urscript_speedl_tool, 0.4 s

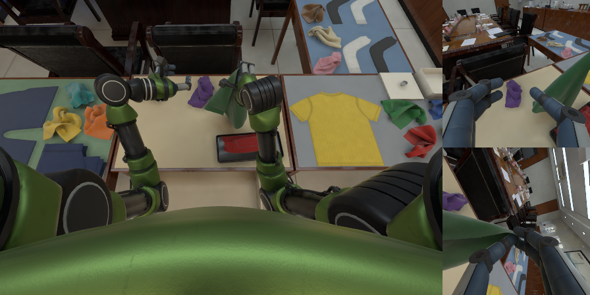R 72 465 465, -2 24 97, 25 -94 24, 0, tips 0 -6 146, 12 4 148, -12 3 147. L -143 482 454, 30 47 83, 90 15 -41, 43, tips 0 31 145, 12 -29 147, -12 -29 146. Base. Head 0 69. Camera 1638, 0 93 36, 100 0 0

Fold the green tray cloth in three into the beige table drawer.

speedl(in_tool([0.041, 0.017, 0.005, 0.07, 0.23, -0.06]), a=5) # right
rq_move(255) # right
set_thumb([0.000, 0.000, 0.000]) # right
set_index([0.000, 0.000, 0.000]) # right
set_middle([0.000, 0.000, 0.000]) # right
speedl(in_tool([-0.124, 0.019, 0.017, -0.34, 0.29, -0.02]), a=5) # left
rq_move(167) # left
set_thumb([0.000, 0.000, 0.000]) # left
set_index([0.000, 0.000, 0.000]) # left
set_middle([0.000, 0.000, 0.000]) # left
set_base([0.000, 0.000, 0.000])
set_head([0.00, 0.00])
